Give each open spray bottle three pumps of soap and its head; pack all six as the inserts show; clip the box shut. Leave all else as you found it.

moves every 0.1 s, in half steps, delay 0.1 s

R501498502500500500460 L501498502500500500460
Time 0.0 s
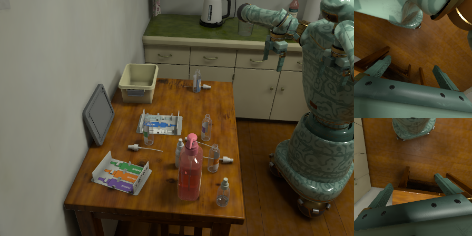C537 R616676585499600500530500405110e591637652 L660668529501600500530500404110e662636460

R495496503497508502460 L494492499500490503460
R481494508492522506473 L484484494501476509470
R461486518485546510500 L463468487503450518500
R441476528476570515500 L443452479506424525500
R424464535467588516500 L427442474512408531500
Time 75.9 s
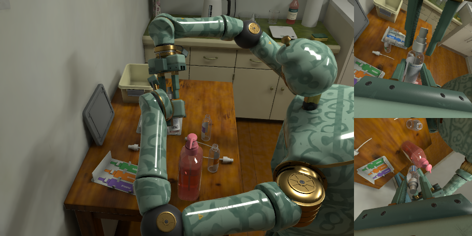C537 R498639454512584447591469472033e561604500 L500651450520564574598480492037e496642343

R502500499487398564500e498510504
R502500496487398564500
R502498499488400565500
R501498502485400565500
R503498500485398565500
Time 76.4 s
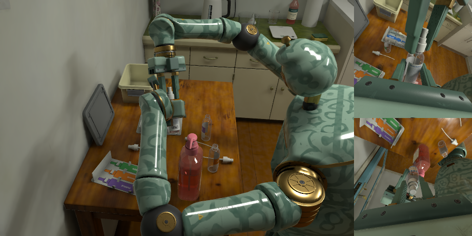C537 R498639454512584447578525558033e560607502 L500651450520564574598480492037e496643343

R502498499485398565500
R502498499488400565500
R502500499487400564500
R502500499487400564500
R502500499485398565500
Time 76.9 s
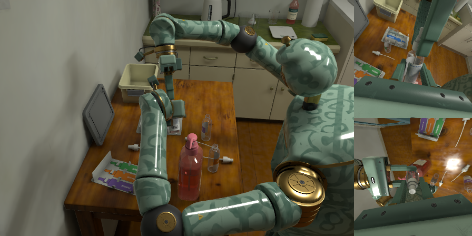C537 R498639454512584447481554582033e559610504 L500651450520564574598480492037e496643343

R500498500485398565500
R502498499485400565500
R502498499487400564500
R503500500488398565500
R502500499485398565500
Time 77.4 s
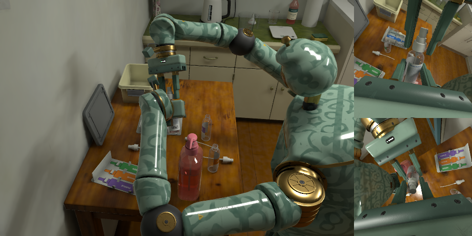C537 R498639454512584447405525518033e558613505 L500651450520564574598480492037e496643343

R502498499485402562500
R500498500490420551500
R502498499492442537500
R502500499495468521500
hold
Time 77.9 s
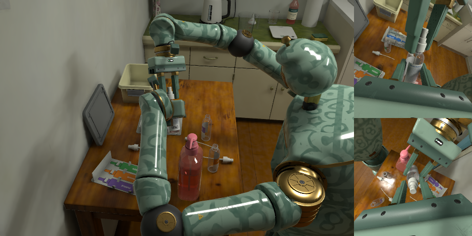C537 R498639454512584447422475443033e558614505 L500651450520564574598480492037e496643343

hold
R502498499500500500500
hold
hold
R503498500503520488487
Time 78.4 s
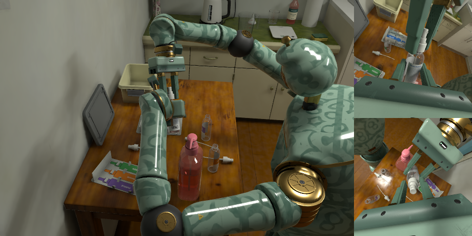C537 R498639454512584447424474441033e558614505 L500651450520564574598480492037e496643343

R503498500506542474500
R502498499509566457500e502492496
R502500499512582447500
R502498499512592442500
R502500499514594441500
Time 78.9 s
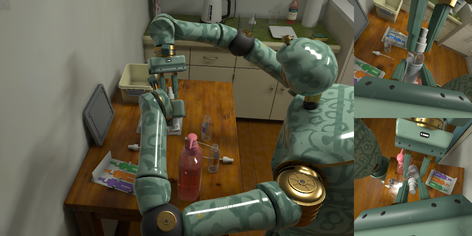C537 R498639454512584447402501478024e558613505 L500651450520564574598480491037e496642343

R500498500514594441500
R500498500514596441500
R502498499514596441500e506488498 L502498499499498498500
R500500500514596441500
R500500500514596441500
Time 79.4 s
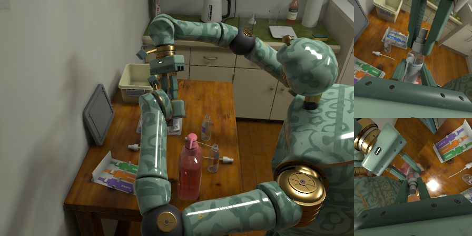C537 R499639454513584447434548558024e558611504 L500651450519564574598480491037e496642343

R500498500515594442500
R500500500515594442500
R500500500515596442500
R500500500516596440500
R503500500516594440500
